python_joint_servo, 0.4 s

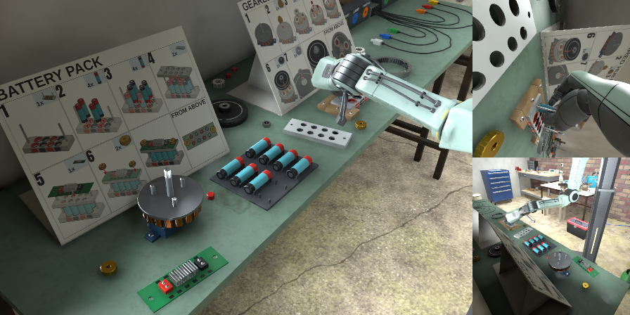R joints -44 4 87 -49 -46 -9, 583 278 50, 66 -48 -57, 59 81 -1, 10, tips 19 38 149, 20 80 150, 9 53 77, -14 51 68. Torso joints 745. Base. Camera -537 393 642, 79 12 -60, 14 -99 -1
arm.servo_j([-0.775, 0.062, 1.512, -0.862, -0.797, -0.149])
arm.gripper.move(0.010)
arm.move_thumb(0.019, 0.038, 0.149)
arm.move_index(0.020, 0.080, 0.150)
arm.move_middle(0.009, 0.053, 0.077)
arm.move_ring(-0.014, 0.051, 0.068)
torso.move(0.745)
base.move(0.000, 0.000, 0.000)

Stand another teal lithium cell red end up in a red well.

arm.servo_j([-0.775, 0.059, 1.547, -0.839, -0.819, -0.182])
arm.gripper.move(0.011)
arm.move_thumb(0.020, 0.035, 0.149)
arm.move_index(0.020, 0.078, 0.150)
arm.move_middle(0.008, 0.052, 0.086)
arm.move_ring(-0.014, 0.048, 0.078)
